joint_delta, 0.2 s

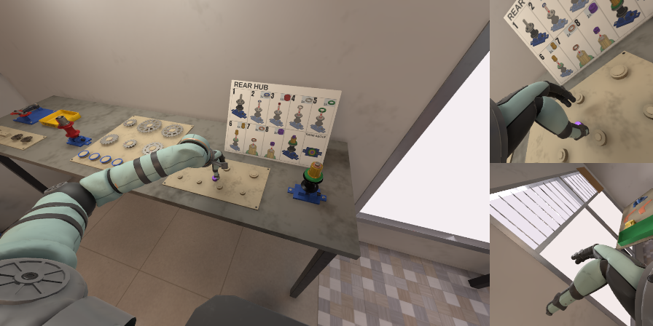R joints 48 138 11 141 -136 86 -18, 346 -274 588, 96 27 9, 28 -96 -4, 81, tips 13 -10 103, 18 89 104, 3 90 105. L joints 37 59 -36 111 63 -88 88, 510 267 59, 1 -8 -100, -98 -18 0, 47, tips 12 -9 105, 20 -69 105, 5 -69 106. Torso joints 296. Base. Head 18 41. Camera 110 27 548, 67 24 -70, 31 -95 -2

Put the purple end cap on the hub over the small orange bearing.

L490508489486479495490501t500500500i500500500m500500500 B500500500
